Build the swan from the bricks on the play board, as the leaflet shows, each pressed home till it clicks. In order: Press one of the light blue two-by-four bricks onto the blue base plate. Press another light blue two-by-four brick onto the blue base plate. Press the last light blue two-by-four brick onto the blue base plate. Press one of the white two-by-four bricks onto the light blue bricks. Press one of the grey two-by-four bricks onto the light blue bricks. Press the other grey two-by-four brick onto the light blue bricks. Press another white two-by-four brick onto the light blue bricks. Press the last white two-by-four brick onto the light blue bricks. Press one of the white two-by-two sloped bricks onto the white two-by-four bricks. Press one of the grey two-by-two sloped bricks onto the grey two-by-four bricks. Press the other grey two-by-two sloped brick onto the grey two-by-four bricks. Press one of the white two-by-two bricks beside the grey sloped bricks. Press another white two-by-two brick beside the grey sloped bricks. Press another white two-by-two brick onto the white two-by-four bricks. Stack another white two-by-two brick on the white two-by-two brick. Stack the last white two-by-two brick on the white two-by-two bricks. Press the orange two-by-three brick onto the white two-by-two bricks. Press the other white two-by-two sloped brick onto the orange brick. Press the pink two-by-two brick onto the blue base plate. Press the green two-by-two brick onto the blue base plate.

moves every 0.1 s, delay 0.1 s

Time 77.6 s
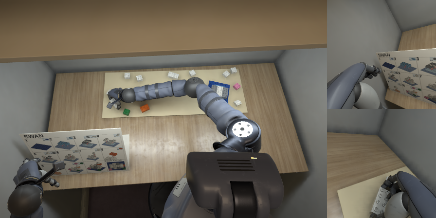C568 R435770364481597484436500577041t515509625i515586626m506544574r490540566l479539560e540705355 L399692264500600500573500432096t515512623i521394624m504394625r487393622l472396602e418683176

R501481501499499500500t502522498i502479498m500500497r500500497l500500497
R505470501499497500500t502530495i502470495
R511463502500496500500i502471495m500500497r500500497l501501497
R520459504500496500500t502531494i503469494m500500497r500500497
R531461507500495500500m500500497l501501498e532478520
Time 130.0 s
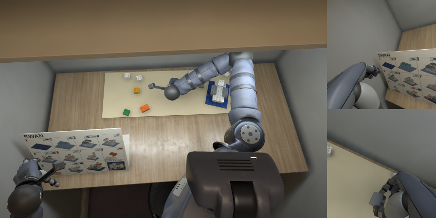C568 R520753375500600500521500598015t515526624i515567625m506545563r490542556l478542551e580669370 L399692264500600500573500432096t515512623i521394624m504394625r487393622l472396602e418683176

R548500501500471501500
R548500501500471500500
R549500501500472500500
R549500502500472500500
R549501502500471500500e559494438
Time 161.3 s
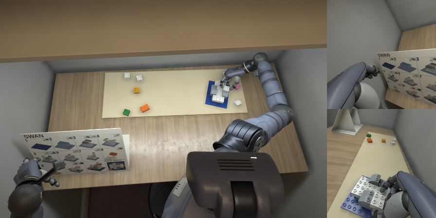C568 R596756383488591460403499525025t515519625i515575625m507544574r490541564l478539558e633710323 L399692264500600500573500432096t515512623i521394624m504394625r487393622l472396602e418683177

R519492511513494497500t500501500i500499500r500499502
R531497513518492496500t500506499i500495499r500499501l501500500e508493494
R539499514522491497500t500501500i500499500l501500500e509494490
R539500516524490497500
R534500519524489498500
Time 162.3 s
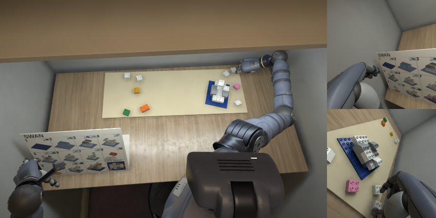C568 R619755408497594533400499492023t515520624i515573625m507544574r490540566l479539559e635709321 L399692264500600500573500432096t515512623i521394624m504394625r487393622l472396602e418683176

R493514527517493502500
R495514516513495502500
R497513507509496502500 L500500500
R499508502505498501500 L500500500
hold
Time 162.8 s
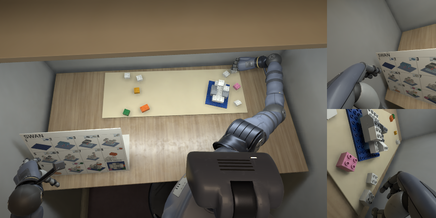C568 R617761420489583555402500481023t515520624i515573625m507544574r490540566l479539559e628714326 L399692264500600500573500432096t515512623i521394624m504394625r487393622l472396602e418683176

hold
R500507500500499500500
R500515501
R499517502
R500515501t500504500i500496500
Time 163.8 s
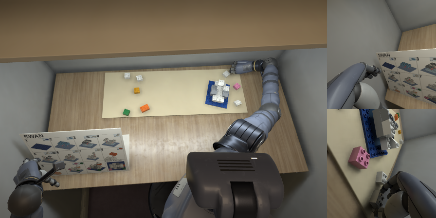C568 R616770420489582555402500480016t515525625i515569626m507544574r490540566l479539559e625716328 L399692264500600500573500432096t515512623i521394624m504394625r487393622l472396602e418683176

Rt502516495i503484495m500500497r500500497l500500497
R500499500t502521493i503479493
R500491499500501500500m500500497r500500497l501500497
R498481498500502500500t502521494m500500497r500500497
R494471494500505500500t502520494m500500497l501501498e515498482
R488466488500508500500m500500497r500500497l500500498
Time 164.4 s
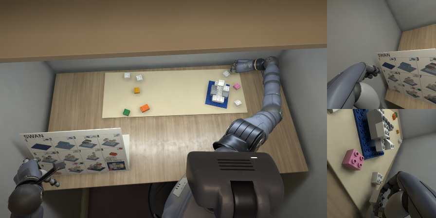C568 R616765420490583555401500483014t515526624i515567625m507544569r490540561l479539555e626716326 L399692264500600500573500432096t515512623i521394624m504394625r487393622l472396602e418683176

R478467478500510500500
R469471470500511500500m500500497r500501497l500500498
R463479464500511500500
R460487462500511501500m500500497
R459493462500512501500m500501498r499501499l500501499
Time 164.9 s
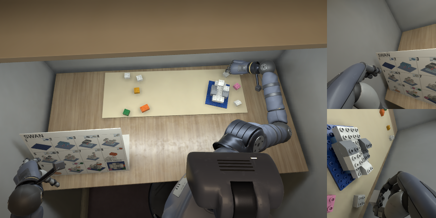C568 R601750405502583556400501503014t515526624i515567625m507544565r491541557l479540552e633719306 L399692264500600500573500432096t515512623i521394624m504394625r487393622l472396602e418683177

R460497462500511500500
R464500466500509500500
R470502471500508501500r500501499l500501499
R478505480500506501500
R486507488500504501500
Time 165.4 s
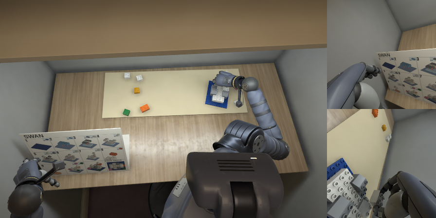C568 R582750387512583555402501521015t515526624i515567625m507545563r490542556l478541551e630726289 L399692264500600500573500432096t515512623i521394624m504394625r487393622l472396602e418683177

R494505494
hold
R500500500
hold
hold
R499502501
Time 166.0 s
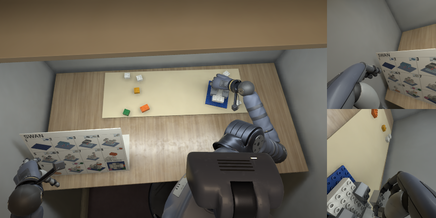C568 R580751385513583555403500524015t515526624i515567625m507545563r490542556l478542551e628728286 L399692264500600500573500432096t515512623i521394624m504394625r487393622l472396602e418683177

R499505501500499499500
R500509501
R501511500
R501511499
R500509499
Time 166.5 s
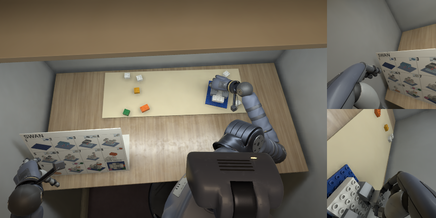C568 R580755386513583555403501523015t515526624i515567625m507545563r490542556l478542551e627728285 L399692264500600500573500432096t515512623i521394624m504394625r487393622l472396602e418683177

R500507500
R500505500
R500505500
R500505500
R501507499
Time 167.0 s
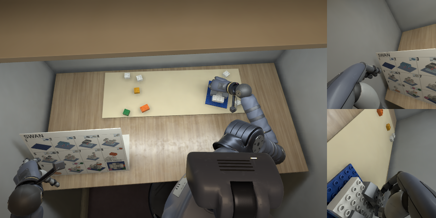C568 R580758386514582555403501523014t515526624i515567625m507545563r490542556l478542551e627729284 L399692264500600500573500432096t515512623i521394624m504394625r487393622l472396602e418683177

R503509499
R503508499
hold
hold
R501502500
R499500500t503515497i503484496r500501500
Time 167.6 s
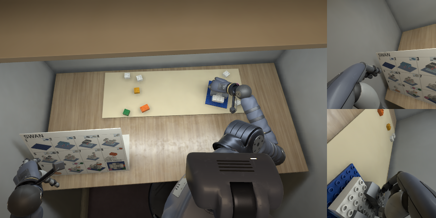C568 R580759385513582556403500523014t514527624i515568625m507545563r490542556l478542551e626729283 L399692263500600500573500432096t515512623i521394624m504394625r487393622l472396602e418683176

R499499500t501505499i501494499r500501500
Rt499500500i500501500r500499500
R500500500t499499500i499502500r500499500
Rt500497500i500503500
R499500500t500496500i500504500 L500500499
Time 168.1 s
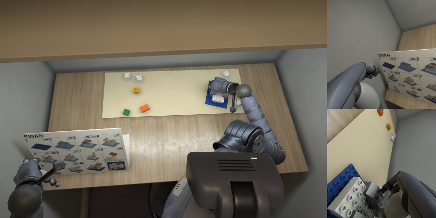C568 R580759385514583555403501523018t514525624i514570625m507545563r490542556l478542551e627729284 L399692264500600500573500432096t515512623i521394624m504394625r487393622l472396602e418683177

Rt500495500i500504500m500499505r500500503l500499504
Rm500498507r500499504l500499503 L500500500
Rt501497500m500499507r500499507l501498505
Rm499500506l500500503
Ri501500500r500499504l500500503
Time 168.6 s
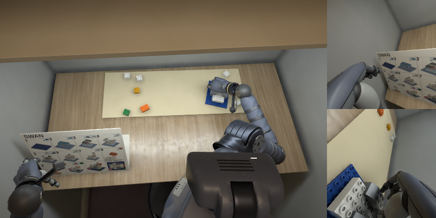C568 R580759385514583555403501523024t514519624i514574625m507543571r490541562l478540556e627729284 L399692264500600500573500432096t515512623i521394624m504394625r487393622l472396602e418683176

Rr500500502l500500502
R501498500m500500501r500500502
R501490500m500500501l500500501e500500502
R499481500l501500501
R494474501
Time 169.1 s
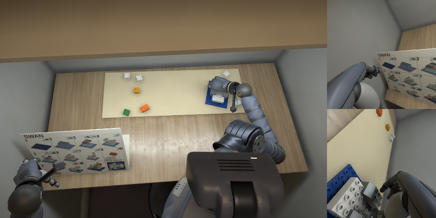C568 R580756385513583555403501523025t515519624i515575625m506543574r490540566l478540558e627729284 L399692264500600500573500432096t515512623i521394624m504394625r487393622l472396602e418683176

R487474502500499500500t500497500i500503500
R470484506500498500500l500499501
R454495508500498500500 L500500501
R446499509500497500500e478513535
R444500509500497500500e474513536
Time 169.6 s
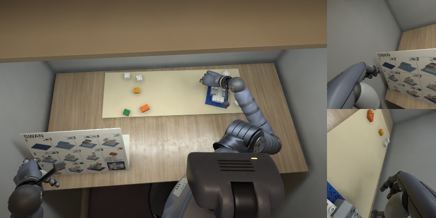C568 R564748388512582555402501520029t515516624i515577625m506543574r490540566l479539560e625730295 L399692264500600500573500432096t515512623i521394624m504394625r487393622l472396602e418683176

R445500509500497500500e472511536
R445500509500497500500e470510535
R445499509500497501500e467509533
R445500509500497501500e464508531
R446500508500496501500e461507528
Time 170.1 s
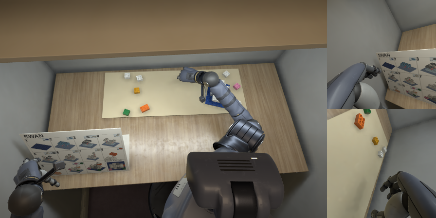C568 R534748394509583556401501515029t515516624i515577625m506543574r490540566l479539560e610736316 L399692264500600500573500432096t515512623i521394624m504394625r487393622l472396602e418683176

R446499508500496501500e458505525
R445499509500497500500e455503522
R445500509500497500500e454501519
R445500508500497501500e454500516
R445500508500497501500e454498514
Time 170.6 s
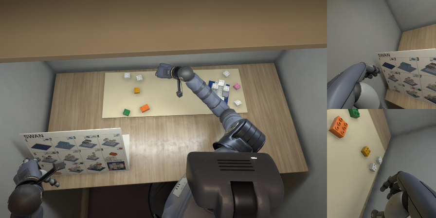C568 R504748400506583556400501509029t515516624i515577625m506543574r490540566l479539560e586738330 L399692264500600500573500432096t515512623i521394624m504394625r487393622l472396602e418683176

R446500509500496501500e454494512
R446500509501496501500e454491511
R446502508501497501500
R446504508500497501500
R446508509500497501500
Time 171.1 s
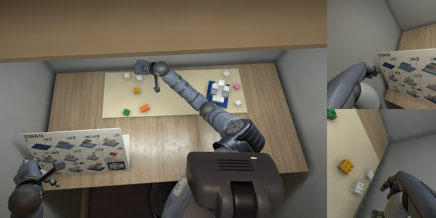C568 R474748406502582556400501503029t515516624i515577625m506543574r490540566l479539560e561734337 L399692264500600500573500432096t515512623i521394624m504394625r487393622l472396602e418683177

R449514508500497501500
R459521506500497501500
R471525504500497501500
R484525502
R494521501500499501500
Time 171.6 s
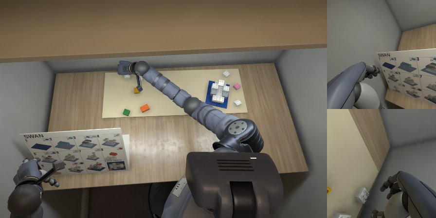C568 R452757410499583556400501498029t515516624i515577625m506543574r490540566l479539560e540725340 L399692264500600500573500432096t515512623i521394624m504394625r487393622l472396602e418683177

R499512500
R500504500
hold
hold
R501508499
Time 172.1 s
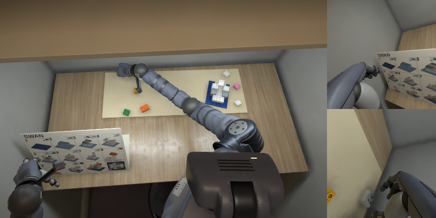C568 R451762410499583556400500497029t515516624i515577625m506543574r490540566l479539560e539725339 L399692264500600500573500432096t515512623i521394624m504394625r487393622l472396602e418683177

R501515498t500505500i499496500e505501502
R501517498t500506500e505500503
R501514500i500495500
R500512499t500504500i500495500
R500508499t500503500i500495500
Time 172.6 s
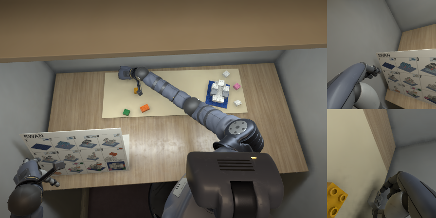C568 R451769409499583556400500498022t515522624i515573625m506543574r490540566l479539560e540726339 L399692264500600500573500432096t515512623i521394624m504394625r487393622l472396602e418683177

R500504500t500503500i500495500
Rt500503500i500495500
Rt500504500i500495500
Rt500503499i500496499
R500498500t501511498i502488497m500500498r500500498l500501498
R501491500t502519495i503481494m500500497r500500497l501500497
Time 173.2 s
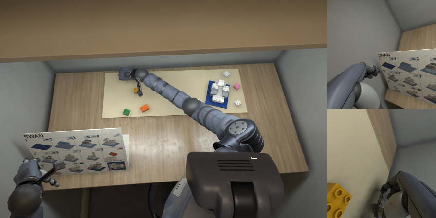C568 R451770409499583556400500497016t515525624i515568626m506543574r490540566l479539560e540726339 L399692264500600500573500432096t515512623i521394624m504394625r487393622l472396602e418683176

R502481501t502521494i503480494m500500497l501501497
R508472501500501500500t502522493i503479493m500500497r500500497l501501497
R516467501500502500500t502521494m500500497r500500497
R530469501500503500500m500500497r500500497l500500498
R541472501500503500500m500500497r500500497l500500498
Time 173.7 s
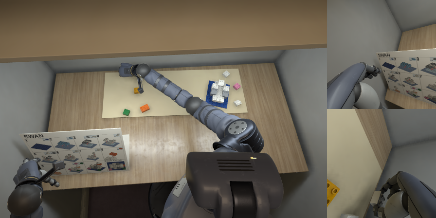C568 R455759410499582557400500499014t515526624i516567625m506543569r490540561l479540555e544726341 L399692264500600500573500432096t515512623i521394624m504394625r487393622l472396602e418683176

R548480500499503500500
R552487499499503500500m500500497r500501497l500501498
R553493498500503499500
R553497498500503499500
R554499497m500501498r499501499l500501499e546507492
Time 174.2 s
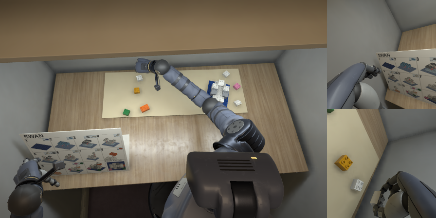C568 R480749409502582557400500504014t515526624i516567625m506543565r491541557l479541552e566731341 L399692264500600500573500432096t515512623i521394624m504394625r487393622l472396602e418683177

R554500496500502500500e546505489
R553501494500503500500
R553501491500504500500
R552500488499503499500m500501500r500501499
R551500486499503499500
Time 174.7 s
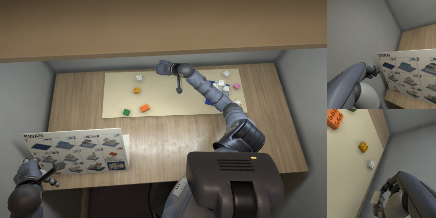C568 R509749405505582557400499509014t515526624i516567625m506544563r490542556l478542551e592733334 L399692264500600500573500432096t515512623i521394624m504394625r487393622l472396602e418683177

R551500484500503500500e544496474
R550501481500503500500e542496468
R549501478500503499500e539494465
R548500477500503499500e536492461
R547501475500503500500e533492457
